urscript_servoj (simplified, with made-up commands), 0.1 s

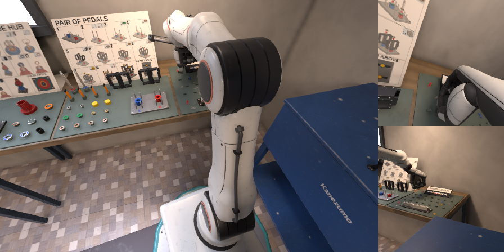R joints 6 14 92 -38 48 32, 723 -121 46, 6 2 -100, 82 -57 4, 0, tips 24 56 154, 26 75 157, 9 62 95, -14 58 86, -29 55 78. Torso joints 251. Base. Camera 13 110 510, 59 -21 -78, -36 -93 -1
servoj([0.0984, 0.2368, 1.5995, -0.6675, 0.8323, 0.5581])
rq_move(255)
set_thumb([0.024, 0.056, 0.154])
set_index([0.026, 0.075, 0.157])
set_middle([0.009, 0.062, 0.095])
set_ring([-0.014, 0.058, 0.086])
set_little([-0.029, 0.055, 0.078])
set_torso([0.251])
set_base([0.000, 0.000, 0.0000])

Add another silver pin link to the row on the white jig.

servoj([0.1654, 0.1251, 1.7333, -0.5528, 0.7589, 0.4160])
set_thumb([0.025, 0.058, 0.153])
set_index([0.027, 0.073, 0.155])
set_base([0.000, 0.000, 0.0001])
